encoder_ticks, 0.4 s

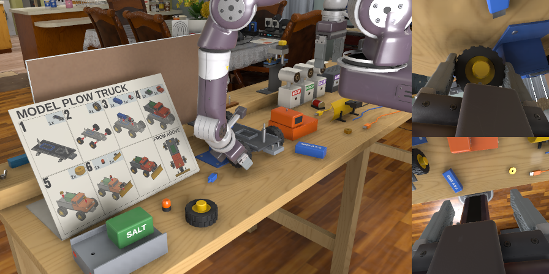R joints -13 11 21 127 0 20 12, 325 -124 1069, 0 0 -100, 0 -100 0, 94. L joints 36 59 48 70 70 49 -23, 382 229 848, 24 -70 -67, 94 0 34, 75. Torso joints 841. Base. Camera -254 950 1329, 67 -63 -40, -69 -72 -2
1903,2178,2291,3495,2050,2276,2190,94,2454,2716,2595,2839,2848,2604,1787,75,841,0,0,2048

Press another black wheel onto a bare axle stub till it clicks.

1912,2179,2292,3495,2056,2274,2177,94,2443,2716,2602,2841,2863,2608,1781,65,841,0,0,2048
